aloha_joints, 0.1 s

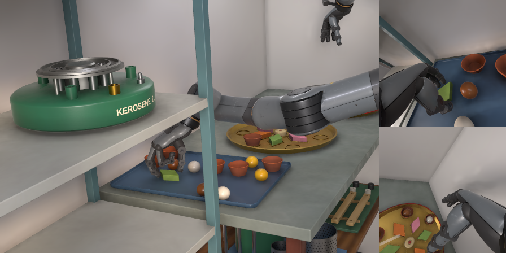R joints 68 79 -42 64 -117 82 -143, 657 -489 248, -1 1 -100, 77 -64 -2, 96, tips 17 -13 122, 29 106 123, 6 107 125, -18 107 121. L joints 55 59 -59 76 42 -77 88, 702 421 29, 0 0 -100, -58 -82 0, 47, tips 17 -15 124, 26 -78 125, 6 -79 125, -13 -40 67. Torso joints 606. Base. Camera -270 1459 568, 62 -73 -29, -77 -63 -7
[0.960, 1.036, -1.038, 1.323, 0.736, -1.341, 1.532, 0.49, 0.017, -0.015, 0.124, 0.026, -0.078, 0.125, 0.006, -0.079, 0.125, -0.013, -0.040, 0.067, 1.188, 1.379, -0.740, 1.116, -2.040, 1.435, -2.487, 1.00, 0.017, -0.013, 0.122, 0.029, 0.106, 0.123, 0.006, 0.107, 0.125, -0.018, 0.107, 0.121, 0.606, 0.000, 0.000, 0.000]

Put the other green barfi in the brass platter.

[0.951, 1.028, -1.042, 1.314, 0.727, -1.327, 1.537, 0.40, 0.017, -0.019, 0.124, 0.026, -0.074, 0.124, 0.006, -0.074, 0.125, -0.013, -0.040, 0.067, 1.188, 1.379, -0.740, 1.116, -2.040, 1.435, -2.487, 1.00, 0.017, -0.013, 0.122, 0.029, 0.106, 0.124, 0.006, 0.107, 0.125, -0.018, 0.107, 0.121, 0.606, 0.000, 0.000, 0.000]
